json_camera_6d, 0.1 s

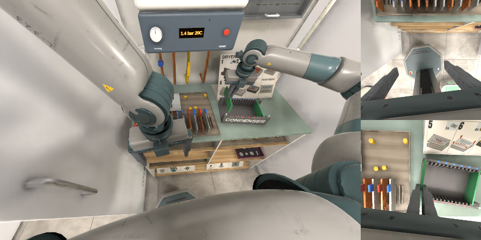R 271 -132 675, 1 43 90, 100 3 -2, 6. L -50 123 405, 0 60 80, 97 -18 14, 128. Camera 630, 0 -60 -80
{"right": {"position": [0.271, -0.132, 0.675], "rotation": [0.036, -0.900, 0.434, 0.999, 0.029, -0.021], "gripper": 0.006}, "left": {"position": [-0.050, 0.123, 0.405], "rotation": [-0.223, -0.777, 0.589, 0.975, -0.178, 0.135], "gripper": 0.128}}

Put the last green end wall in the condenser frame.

{"right": {"position": [0.296, -0.137, 0.700], "rotation": [0.063, -0.908, 0.413, 0.998, 0.050, -0.043], "gripper": 0.000}, "left": {"position": [-0.051, 0.123, 0.405], "rotation": [-0.225, -0.776, 0.589, 0.974, -0.180, 0.135], "gripper": 0.128}}
